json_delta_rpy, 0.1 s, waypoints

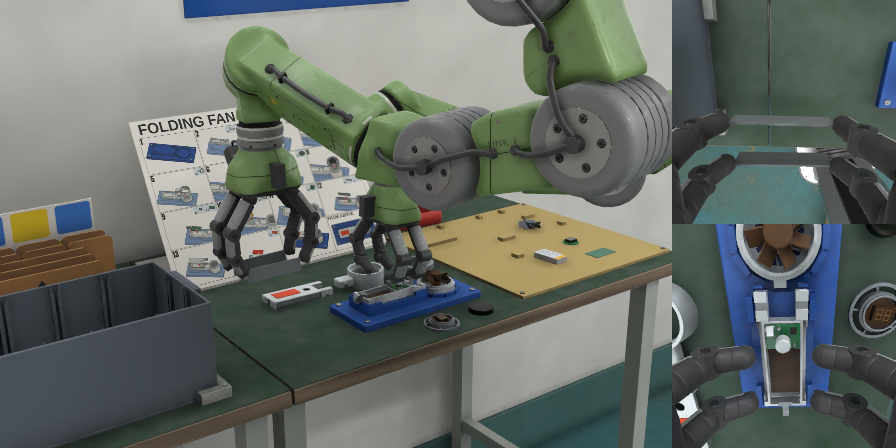R 461 -19 834, 2 5 -100, -98 22 0, 37, tips 19 -26 131, 18 27 131, -18 26 131, -18 -27 131. L 471 209 930, 0 0 -100, -21 -98 0, 75, tips 18 43 146, 18 -48 146, -18 -46 146, -18 46 146. Base. Camera -369 913 1327, 68 -67 -31, -71 -70 -3

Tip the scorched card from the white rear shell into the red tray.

{"right": {"position": {"x": 0.4, "y": 0.1, "z": -0.1}, "rotation": {"roll": -0.1, "pitch": 0.1, "yaw": 0.9}, "thumb": {"thumb_x": 0.0, "thumb_y": -0.1, "thumb_z": 0.0}, "index": {"index_x": 0.0, "index_y": -0.8, "index_z": -0.1}, "middle": {"middle_x": 0.0, "middle_y": 0.5, "middle_z": -0.1}, "ring": {"ring_x": 0.0, "ring_y": -0.1, "ring_z": -0.1}}, "left": {"position": {"x": 0.4, "y": -0.2, "z": -0.1}, "rotation": {"roll": 0.2, "pitch": 0.1, "yaw": -0.1}, "grip": 0.48, "thumb": {"thumb_x": 0.0, "thumb_y": -4.4, "thumb_z": -0.3}, "index": {"index_x": 0.0, "index_y": 5.3, "index_z": 0.1}, "middle": {"middle_x": 0.0, "middle_y": 4.0, "middle_z": 0.0}, "ring": {"ring_x": 0.0, "ring_y": -3.1, "ring_z": 0.0}}, "base": {"forward": 0.3, "left": 0.2, "turn_left": 0.0}}
